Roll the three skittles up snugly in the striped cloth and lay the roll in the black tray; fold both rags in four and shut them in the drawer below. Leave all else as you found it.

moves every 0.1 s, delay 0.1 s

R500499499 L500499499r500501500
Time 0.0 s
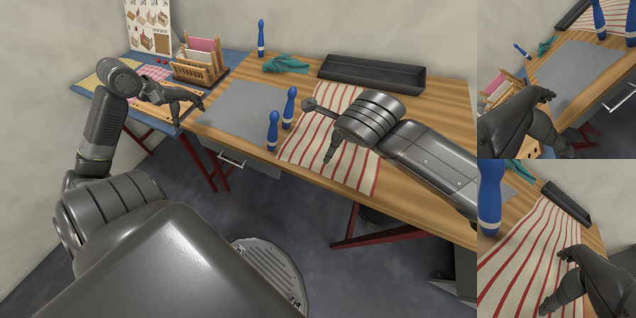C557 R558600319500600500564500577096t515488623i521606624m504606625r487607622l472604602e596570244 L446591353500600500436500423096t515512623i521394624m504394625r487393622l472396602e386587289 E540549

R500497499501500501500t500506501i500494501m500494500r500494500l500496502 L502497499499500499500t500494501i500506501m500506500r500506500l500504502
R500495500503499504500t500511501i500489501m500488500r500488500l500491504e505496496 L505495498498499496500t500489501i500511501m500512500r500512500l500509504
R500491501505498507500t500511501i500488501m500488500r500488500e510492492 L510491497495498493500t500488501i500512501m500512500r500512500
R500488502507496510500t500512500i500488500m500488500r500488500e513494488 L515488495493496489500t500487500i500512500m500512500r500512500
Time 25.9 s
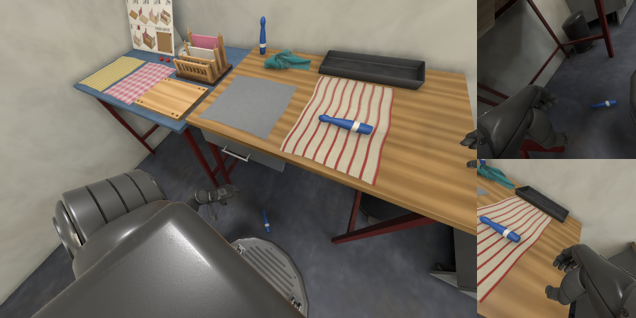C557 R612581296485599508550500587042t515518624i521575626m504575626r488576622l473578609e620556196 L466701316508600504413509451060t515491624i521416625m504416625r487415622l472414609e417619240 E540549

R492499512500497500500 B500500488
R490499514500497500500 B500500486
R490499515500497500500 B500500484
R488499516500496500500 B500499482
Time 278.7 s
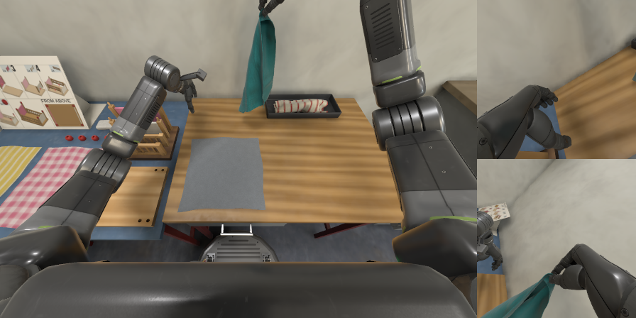C557 R515533384463581546433443547000t515539626i516553626m506545565r490541558l478541553e584560307 L451608389506600507506507400076t515499625i521407626m504407625r488407621l473405607e412590297 E500554

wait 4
Lt500502500i500498500m500499500r500499500
Lt500507500i500493500m500495501r500497501l500499500
Lt500511499i500490499m500490500r500492501l500496498
Lt500511499i500491499m500488500r500492500l499493496
Li500494499r500492500l499490495
Lr500493499
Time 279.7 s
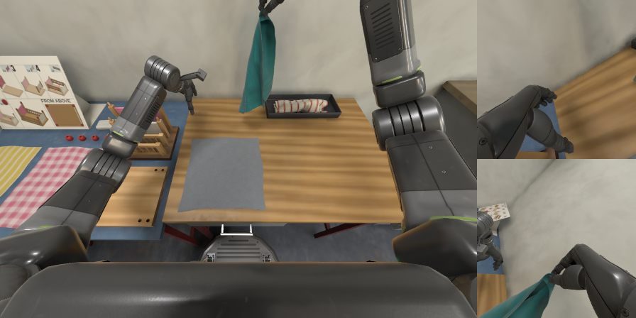C557 R515533384463581546433443547000t515539626i516553626m506545565r490541558l478541553e585560307 L451608389506600507506507400096t515509624i521397625m504398626r488400622l473404606e412590297 E500554

hold
hold
Lr500499500
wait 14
R500498498500502501500 L501496497500500498500t500488502i500506501m500505500r500506500l500504502
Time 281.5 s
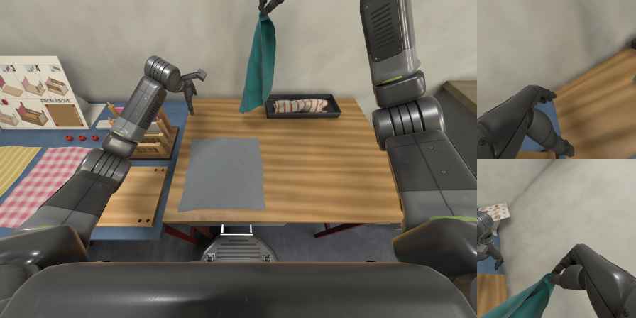C557 R515533384463581546433443547000t515539626i516553626m506545565r490541558l478541553e585560307 L451608389506600507506507400096t515512623i521396625m504394625r488393621l472395602e412590297 E500554

R501498497499504502500 L502493494500501497500t500483502i500511501m500511500r500512500l501508504
R502497495498506502500 L504489490501501495500t500484501i500510500m500512500r500512500l501508504
R502496494498508503500 L506486488501501493500t500488500i500506499m500512500r500512500
R502496493498510503500 L508484486501501491500t500489500i500507499m500512500r500512500l500506503
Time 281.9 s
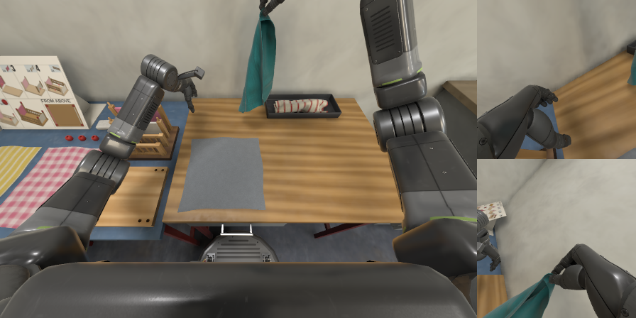C557 R516532383464581547437442551000t515539626i516553626m506545565r490541558l478541553e585560307 L452605387511599508505507400074t515495625i521408626m504405625r488405621l473403606e411590296 E500554

R502496493498511504500 L508484485501501490500t500493500i500510500m500512500r500512500l500508503
R502496492497511504500 L509484485501501490500t500495500i500511500m500506500r500505500l500509502
R502496492497511504500 L509484485501501490500i500504500m500505500r500505500l500507501
R503496493497511503500t500513496 L510484486501501490500t500502500i500499500m500501500l500505500
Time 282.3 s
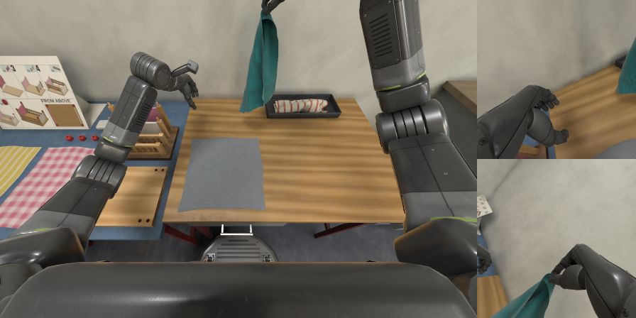C557 R516531381467580549448441561000t515539626i516553626m506545565r490541558l478541553e587561306 L456599382524597509505508400054t515487624i521419626m504417625r488417621l473413609e409592294 E500554

R503495493498511503500 L510485486501502490500t500497500i500501500m500502500l500504500
R503495493497512504500 L511485487501502490500t500499500m500502500l500501500
R502495492497512504500 L511486486500501490500t500496500l500501500
R502496493497511504500 L511487487500501490500t500501500i500502500
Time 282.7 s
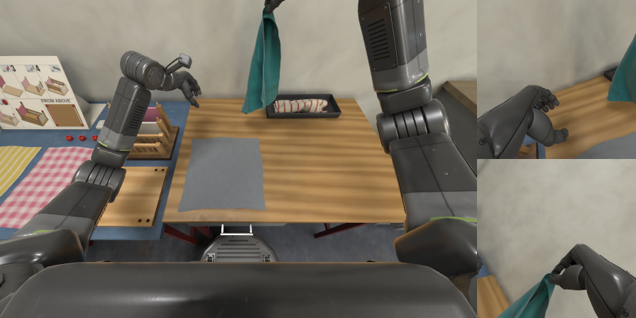C557 R518530379471581551461441571000t516539626i516553626m506545565r490541558l478541553e587561306 L460594377537593510504509400051t515485624i521419626m504420626r488420621l473417609e408595292 E500554

R502496493498511503500 L511487487501500490500t500501500
R502496493498511504500 L512489487501499491500
R502495492497511504500e498494502 L512488487501499491500
R503495493497511504500 L513489488501499490500
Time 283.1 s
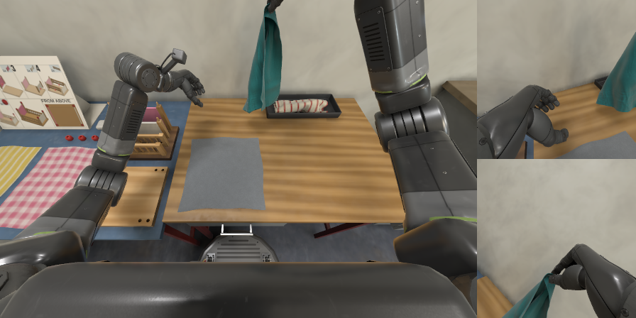C557 R519529377474581553475442577000t516539626i516553626m506545565r490541558l478541553e586560307 L465589372548587511506509401050t515486624i521421626m504421626r488420621l473418609e409597290 E500554

R503495493497511503500 L513489488501499490500
R502496493497511503500 L514489488501498490500
R502496493497512504500 L513489488501498490500
R502496493498512504500 L514490488501499490500
